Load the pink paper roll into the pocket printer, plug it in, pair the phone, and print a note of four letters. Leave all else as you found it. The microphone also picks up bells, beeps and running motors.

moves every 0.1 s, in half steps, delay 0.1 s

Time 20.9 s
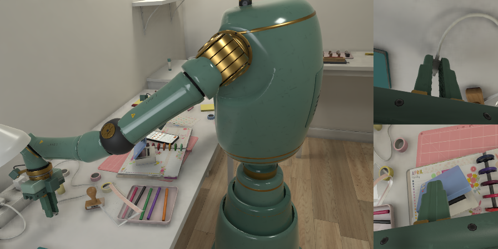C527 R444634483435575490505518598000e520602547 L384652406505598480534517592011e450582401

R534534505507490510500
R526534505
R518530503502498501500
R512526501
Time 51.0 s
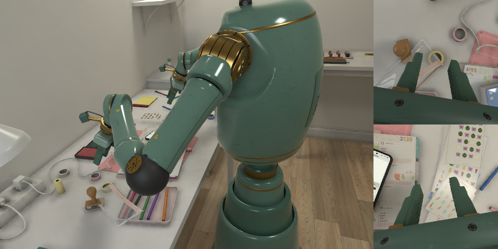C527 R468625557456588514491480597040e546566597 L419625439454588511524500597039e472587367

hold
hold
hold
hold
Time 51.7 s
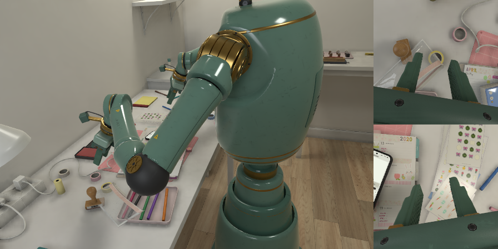C527 R468625557456588514491480597040e546566597 L419625439454588511524500597039e472587367

done
